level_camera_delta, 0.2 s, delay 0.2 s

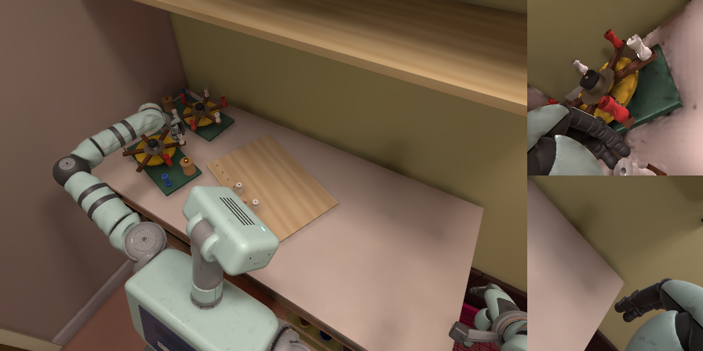R 359 587 127, 0 100 0, 53 0 85, 81, tips 13 -10 103, 18 89 104, 3 90 105. L -357 822 843, 0 100 -1, -20 -1 -98, 27, tips 13 -19 105, 21 -59 106, 5 -58 105. Base. Camera 919, -2 79 61, 100 3 0

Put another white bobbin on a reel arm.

R500500500 L500498499500500500506t500503500i499497500m500496500
